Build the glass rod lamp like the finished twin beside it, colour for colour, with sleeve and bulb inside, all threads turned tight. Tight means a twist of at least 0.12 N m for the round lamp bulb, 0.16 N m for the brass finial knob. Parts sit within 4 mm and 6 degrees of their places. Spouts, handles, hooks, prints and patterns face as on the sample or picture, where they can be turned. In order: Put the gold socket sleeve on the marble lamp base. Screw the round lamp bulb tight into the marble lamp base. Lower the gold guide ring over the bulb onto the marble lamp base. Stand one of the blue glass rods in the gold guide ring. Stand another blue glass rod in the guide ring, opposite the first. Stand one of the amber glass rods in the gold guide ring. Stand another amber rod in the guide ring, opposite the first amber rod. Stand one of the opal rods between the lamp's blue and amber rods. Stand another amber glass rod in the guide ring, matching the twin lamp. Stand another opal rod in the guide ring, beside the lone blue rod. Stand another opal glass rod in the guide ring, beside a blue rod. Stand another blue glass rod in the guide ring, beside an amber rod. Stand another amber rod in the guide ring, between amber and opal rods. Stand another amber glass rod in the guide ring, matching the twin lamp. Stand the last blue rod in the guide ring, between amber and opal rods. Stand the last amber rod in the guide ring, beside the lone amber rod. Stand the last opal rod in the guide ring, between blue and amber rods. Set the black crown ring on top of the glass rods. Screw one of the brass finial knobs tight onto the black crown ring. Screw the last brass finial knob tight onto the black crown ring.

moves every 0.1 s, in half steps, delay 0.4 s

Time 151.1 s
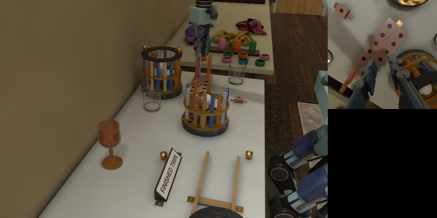C530 R537616573500600499414500448026e602514523

R498558501
R499542498
R499520498501500502500
hold
hold
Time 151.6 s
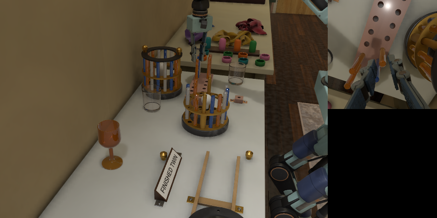C530 R536631585500600499407500464026e595524531

hold
hold
R500500500500500500475
hold
hold
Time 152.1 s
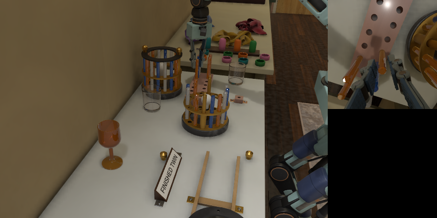C530 R536635585499600500407499464026e594525531

hold
hold
hold
R502486499
R502464499
R498442492
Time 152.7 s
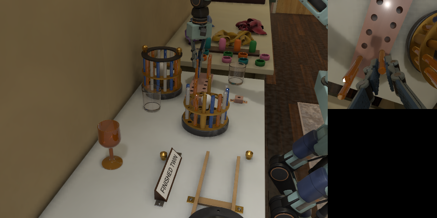C530 R536635585499600500407499464013e594525531

R495428480500498500500
R492420454
R489416430499496498500
R486420409499496498500
R484426401499496498500
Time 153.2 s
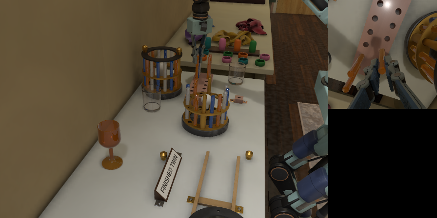C530 R536626584499600500407499464012e597520528

R484430398499494498500
R483436396500494500500
R482440390500494500500
R481446388497494499500
R479454385497494499500
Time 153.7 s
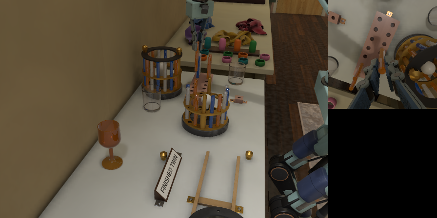C530 R533604562500600500408500461012e605509514

R480462382499494498500
R481474381500494500500
R480486379498494501500
R481512384498494501500
R483542399500496500500
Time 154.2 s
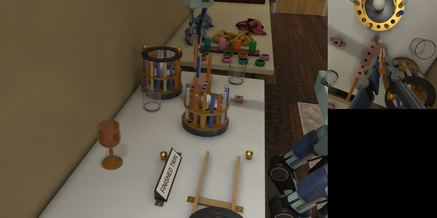C530 R527588528500600500411500455012e610503502

R487568422499496498500
R491584449498496501500
R497580474498496501500
R499560491
R500534500
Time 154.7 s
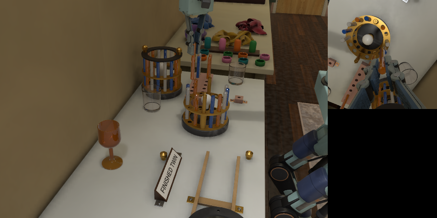C530 R523595499501600500413501451012e608504493

hold
R500500500
hold
R500500500
R501506502
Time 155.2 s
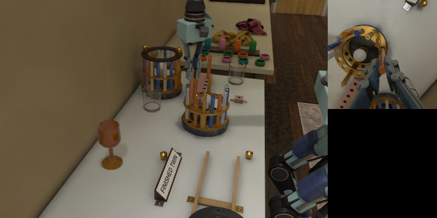C530 R522609496500600500414500449012e605507492

R499520503
R499532503497500499500
R500540500
R500544500
R499548498
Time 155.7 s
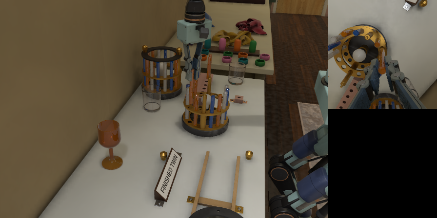C530 R523610496500600500414500449012e604507492

R502548499
R500546500
R500538500501500502500
R500530500
R500516500
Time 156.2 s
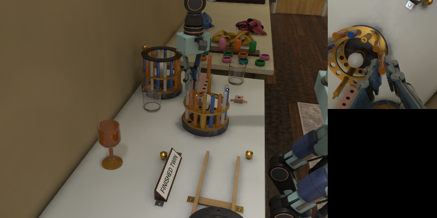C530 R523623496501600499414500449012e600510493

R500506500
hold
hold
R500500500500500500513
hold
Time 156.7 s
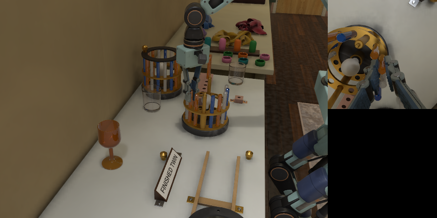C530 R522630496500600499414499449012e597512492

hold
hold
R500496500
R500472500
R501446502
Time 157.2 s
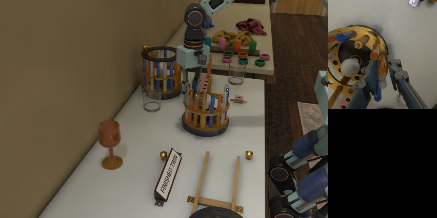C530 R522630496500600499414499449026e597512492

R503432510
R508436525500502500500
R517448562499504498500
R529462597499504498500
R536476618500506500500
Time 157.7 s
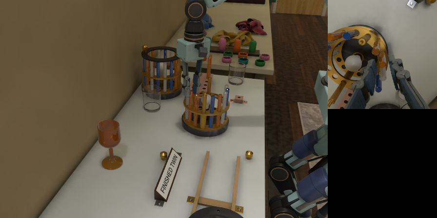C530 R523618497499600499414499449026e601509493

R538486621500506500500
R538494624502506499500
R539500626502506499500
R537504622502506499500
R538506624502506499500
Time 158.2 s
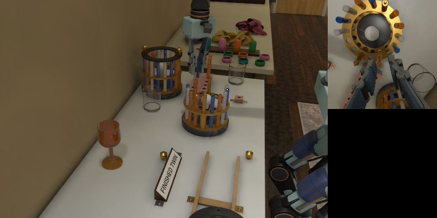C530 R530610522499600499412499453026e608504501

R537512622500506500500
R538514624500508500500
R538520624502508499500
R536526620503506501500
R534538610503504501500
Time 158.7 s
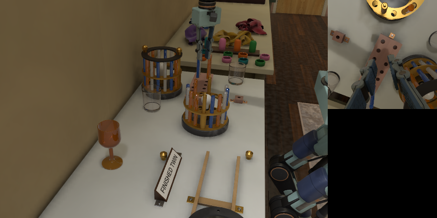C530 R540611556500600499409499458026e609506514

R529548594502504499500
R517558562e477534536
R506562526501502502500e479526519
R500560504
R500552500
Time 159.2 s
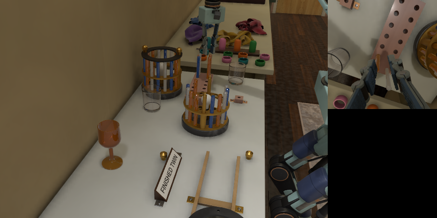C530 R550622589500600499407500464026e605514529

R500532500
hold
hold
hold
R499500498500500500475
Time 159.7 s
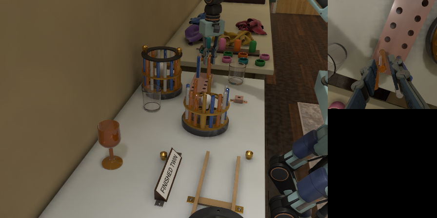C530 R551635591500600499407499464026e600520533

hold
hold
hold
hold
hold
R500496500
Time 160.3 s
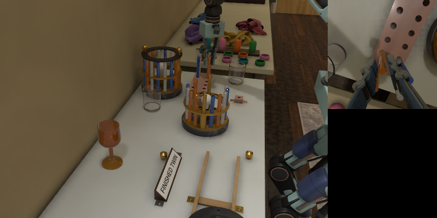C530 R551635590499600499407499464013e600520533

R500478500
R499456498
R500444488500496500500
R500442472500490500500
R499442443500486500500
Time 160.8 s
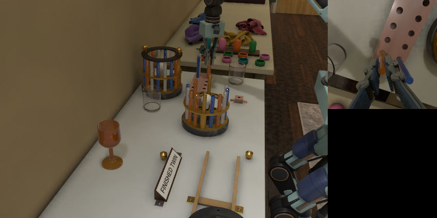C530 R551634590499600499407499464012e601519533

R497442416499482498500
R496448398499478498500
R496454391499476498500
R497460388499476498500
R496462386499476498500
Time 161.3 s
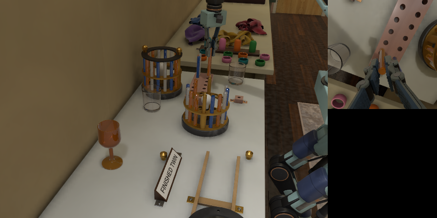C530 R550617579499600500411499455012e608509523

R494468387499474498500
R495472385497474499500
R496480386497478499500
R496486386500478500500
R496500405500480500500
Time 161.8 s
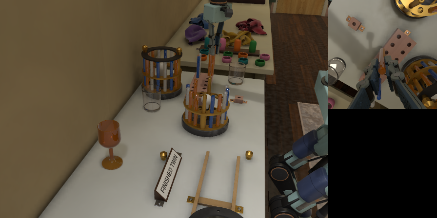C530 R549607551500600500422500437012e619499509

R496514430497482499500
R498526462497488499500
R499528487
R501518497
hold
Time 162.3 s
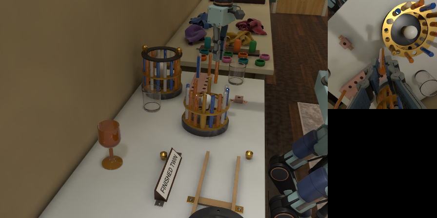C530 R549604523500600501437500423012e625496501

hold
hold
R499514503
R499528503
R500538500
